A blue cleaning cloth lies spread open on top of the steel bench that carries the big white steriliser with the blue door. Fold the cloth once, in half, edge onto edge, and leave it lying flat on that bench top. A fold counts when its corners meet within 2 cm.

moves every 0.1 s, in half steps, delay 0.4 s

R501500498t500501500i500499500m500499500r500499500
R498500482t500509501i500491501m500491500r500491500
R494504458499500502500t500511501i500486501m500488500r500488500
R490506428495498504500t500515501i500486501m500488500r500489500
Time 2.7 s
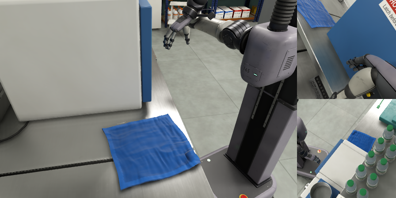C536 R531594473500600500412500453081t513490603i518589604m503590605r489590602e560590547

R486510402494496506500t500513500i500488500m500488500r500488500e462422467
R487514381491494506500t500512500i500489500m500488500r500488500
R488520365486492510500t500512500i500490500m500488500r500488500
R492522360481490514500t500510500m500488500r500489500
R495524360477488516500t501511498i500494499m500497499r500494500
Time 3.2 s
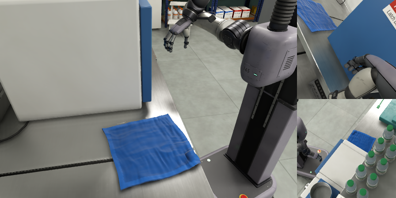C536 R529595463498600498412497452056t513505605i518572606m503575605r490576602e556580544

R499528360473484518500t500501500i500496500m500497500
R502530360470480521500t500505499i500495499m500497499r500498500
R504532364466476523500t501518495i500488497m500492498
R505534369460472524500t500504500i500497500m500499500
R508536378457468522500t501513497i500493499m500497500
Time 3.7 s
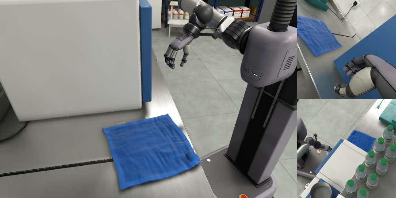C536 R527600432489598484417482447029t513520604i518561605m503563605r490562602e543562527

R511536390453466520500t499489503i500507502m500502502
R511532400453466520500i500506501m500501501
R510532408453466520500t499489502
R510530416455464518500m500501500e468604462
R511530421459460518500e476610467
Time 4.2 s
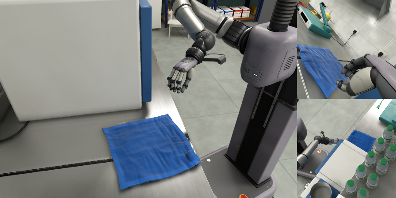C536 R527607402480586453435453441013t513530602i518553604m503558605r490560602e533564508

R512528424465458520500
R513526422471454522500
R513524422483452522500
R513522422496450524500
R511518426512454525500
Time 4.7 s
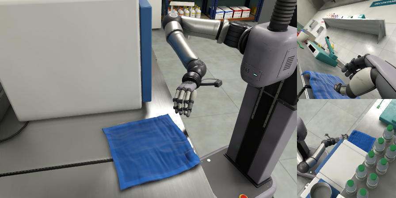C536 R530613382488563423461426445028t512519604i518560605m503560605r490560602e526585498

R508514431526458522500
R506508437536464522500
R504506443543466519500
R503502452546470518500
R500500460549472516500e509436417
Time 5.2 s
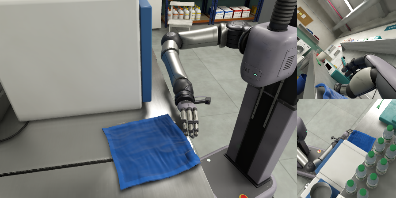C536 R533618364507563423496423437028t512519604i518560605m503560605r490560602e525598486

R498498467551476514500
R496496473552478513500
R493496481553482511500
R492496487554486509500
R491498489548490508500
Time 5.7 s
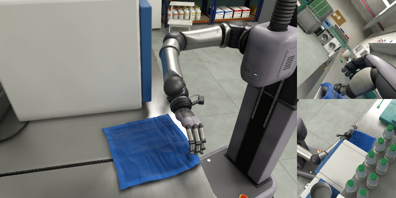C536 R533620354513587453523451416028t512519604i518560605m503560605r490560602e527588467

R494504491542492506500
R497514491530494505500
R501524488
R502524489
hold
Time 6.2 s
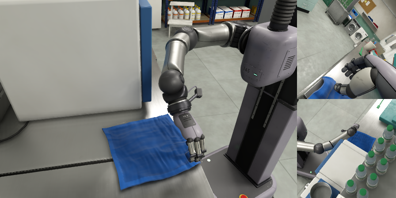C536 R531621352510599490535488407028t512519604i518560605m503560605r490560602e537579448

R503506499
hold
hold
hold
hold
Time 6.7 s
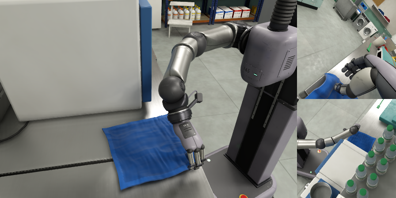C536 R531625351508600498537495407028t512519604i518560605m503560605r490560602e541580442

hold
R503496499
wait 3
R503502502
R506512506
R506524509
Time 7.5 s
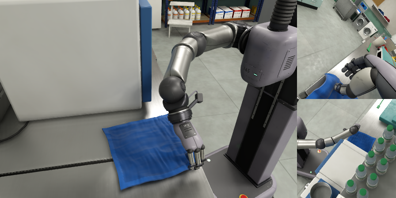C536 R531625350508600497536495407028t512519604i518560605m503560605r490560602e541580442

R506530509
R507530507
R505526503
R503522502
hold
R503514499
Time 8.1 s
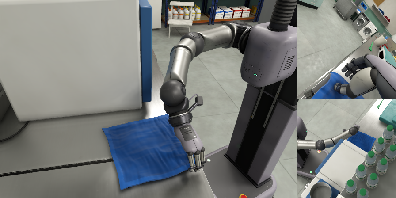C536 R532630352508600497536494407028t512519604i518560605m503560605r490560602e539582444

R501512498t502497501
hold
Rt503496502
hold
hold
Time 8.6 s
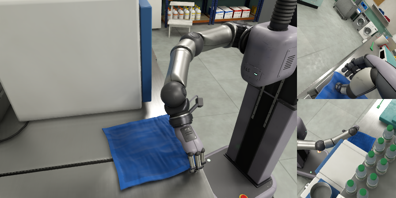C536 R532630352508600497536495407026t511521604i518560605m503560605r490560602e539582444

R501506498t502502501i500495500m500495500r500495500
R503508499t501504500
R503510499t501505500i500494500m500495500r500494500
Rt501505500i500494500m500494500r500494500
Rt501505500i500494500m500495500r500494500
Rt500505500i500494500m500494500r500494500
Rt500505500i500494500m500494500r500494500
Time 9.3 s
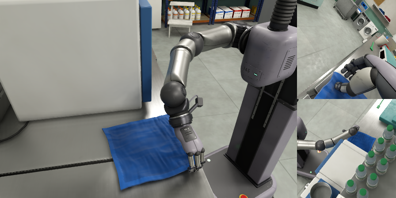C536 R532630352508600498536495407019t512523605i518555606m503555605r490555602e539582445

Rt500505500i500494500m500494500r500494500
R506504499t500505500i500493500m500494500r500494500
R510496499500498500500t500500499i500493499m500493499r500494499
R515488503500496500500i500492497m500492498r500494499
R520476506499496502500t501504499i500496499m500497499
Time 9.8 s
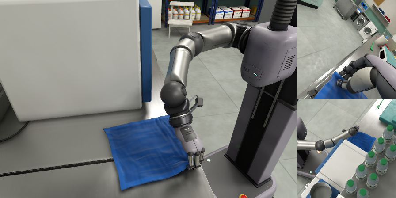C536 R532630352508600497536495407006t513529605i518547606m503548606r489546603e539582445

R523466513499494504500t502517496i499492497m501497498r500497500
R524464521498492506500t503528489i498487494m501495496
R520466528498490506500t505534483i497481490m501491494
R517472533497488508500
R509476537496486509500
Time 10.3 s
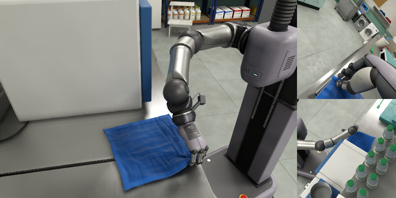C536 R535627353507600497539495408001t512528605i519542606m503542606r489539602e538579447

R505474539494486508500t505526486i498483491
R501488534497488508500t505523487
R498494525498490506500
R497498515499494504500i498485492r500503500
Rt506523487m500491495r500504500
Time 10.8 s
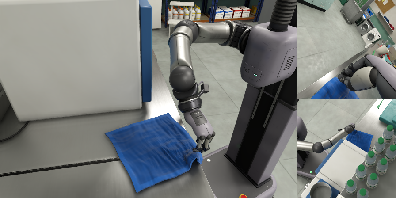C536 R538621361501600495548495412000t511539602i518539604m504542605r489538602e534573455

hold
Rt505520490i498487494m499492496
Rt503512494i499492496m498495497
Rt502507496i500495498m499497498
R502500494500502500500t502500499i501503501m500503500r500506501
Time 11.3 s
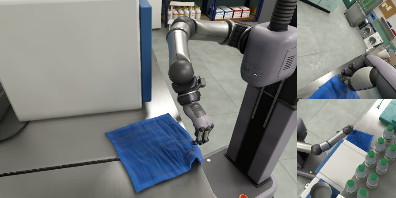C536 R537620364498600494552496415000t511539602i518539604m505542605r489541602e532572458

R501502488500506500500t502486501i503518504m500514501r500511500
R498502482501508498500t501477502i503525503m499519502r500520501
R497502479501510498500t501478502i502520502m500518501r500515500
R497504476501512496500i500512499r500511500
R497504476501512496500t501494500i499507498m501505499r500505499
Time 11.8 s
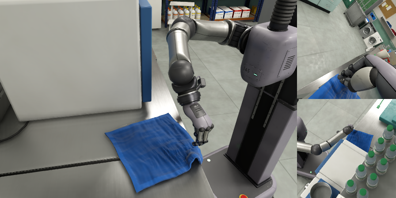C536 R537620363498600494550496414000t510536602i518541605m503546605r489547603e533572458

R494504477501512498500i498504499
R495504478501510498500t501500500i499502499
R496502481501510498500
R499504483501508498500i499500499m500499499
R499508487t501501501
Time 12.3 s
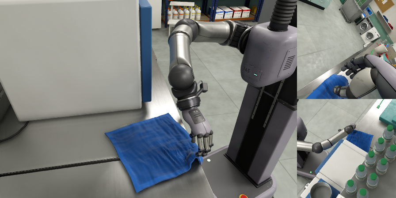C536 R536621358501600495543495410037t511514604i519563606m503564606r489564602e535573453

R502516489500502500500
R502524494
R504530498
R502528501
R502524501e496520499
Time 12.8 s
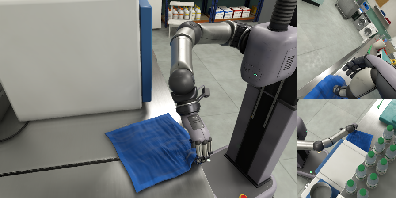C536 R535623354502600496538496408036t512515605i518564605m503563605r489564602e537574449

R502520501
R502514501
hold
R502504501
hold
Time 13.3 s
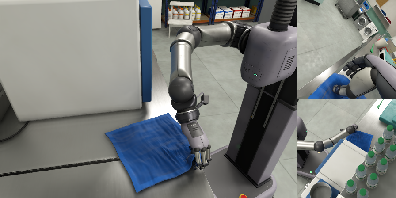C536 R535629354502600496538496408036t512515605i518564605m503563605r489564602e536578449

hold
Rt500505499i500496500m500495500r500495500
hold
Rt500505500i500496500r500495500
Ri500496500m500495500r500495500
Rt500503500i500496500r500495500
Rt500504500i500496500m500496500r500495500
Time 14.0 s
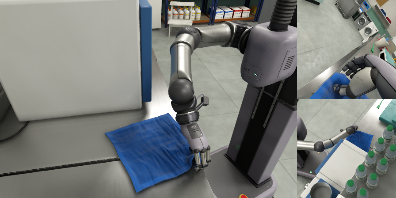C536 R535630354501600496538496407030t512518604i518561605m503560605r489561602e536578449

Rt500504500i500496500m500495500r500495500
Rt500504500i500496500r500495500
Rt500504500i500496500m500495500r500495500
Rt500504500i500496500m500495500r500495500
Rt500504500i500496500m500495500r500495500
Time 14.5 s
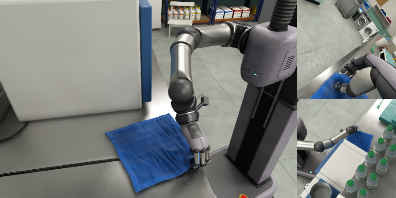C536 R535630354501600496538496407020t512523604i517555605m503554605r489554602e536578449

Rt501504500i500496500m500495500r500495500
Rt501505500i500495500m500495500r500495500
Ri500495500m500495500r500495500
Rt500505500i500495500m500495500r500494500
Rt500505500i500494500m500494500
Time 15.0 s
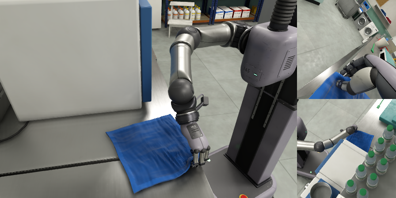C536 R535630354501600496538496407008t512527604i517550605m503547605r489546602e536578449

Ri500493499
R501504498t500502499i500492498
Rt501512496m501494497
Rt503529488i498484493m502490494
Rt506542476i497477487m502486491
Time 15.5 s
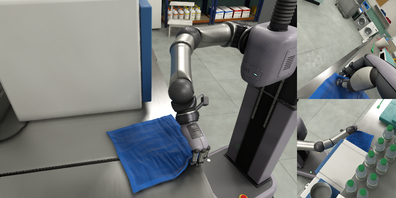C536 R535630354501600496538496407002t512529606i518545606m503542607r489539602e536578449

Rt507545472i497474486m503485491
Ri497474485
hold
Ri497473485
Rt506543472
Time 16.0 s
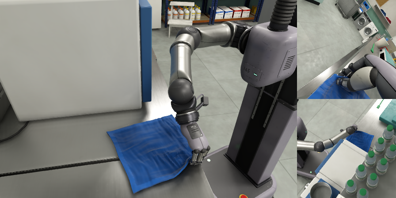C536 R535630354501600496538496407000t513531605i518544606m503540606r489539602e536578449

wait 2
R511500502
R518496505
R525494509500498500500
R530490513499496502500
R529486522498494503500
R531482530498492503500
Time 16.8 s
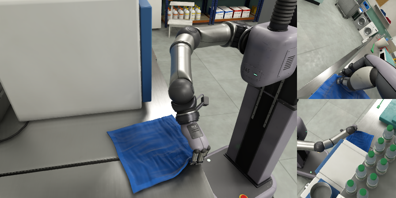C536 R536630354502600496538496407000t513532605i518544606m503541607r489539602e536578449

R526472537498490503500i497472484
R515466539498488503500
R505462537498490503500
R493464532498492503500
R489472524498492503500t505535475
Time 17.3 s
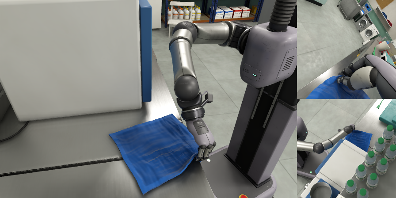C536 R540629358499600495542496409000t513534605i518546607m503540606r489539602e534573455

R490476519
R496478514499496502500m503484490
Ri496474485
Rt506530477
hold
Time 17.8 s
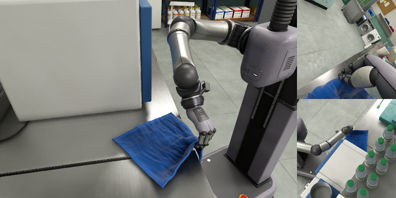C536 R539624364497600493548496412000t513542602i518543606m502541607r489539602e532571460

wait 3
R504486515
R506492521
R508496527
R511500531
R512498537
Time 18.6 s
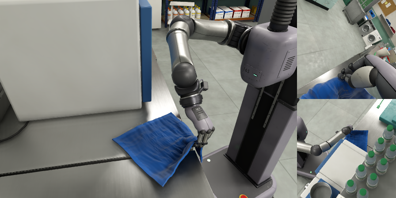C536 R538623365497600494549496413000t513543602i519542605m502543608r489539602e532571461

R510496543
R507490543
R503486543
R499478538e492496533
R496472531e494498527
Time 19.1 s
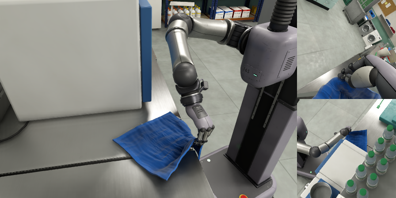C536 R540625370496600493548496413000t513544602i519542605m502543608r489539602e530570466

R493468524
R495468518
R498472513t506529478
hold
hold
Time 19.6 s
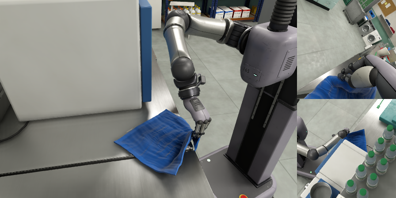C536 R538624376496600494548496413000t513544601i519542605m501544608r489539602e529569472

hold
R499502494
hold
hold
hold
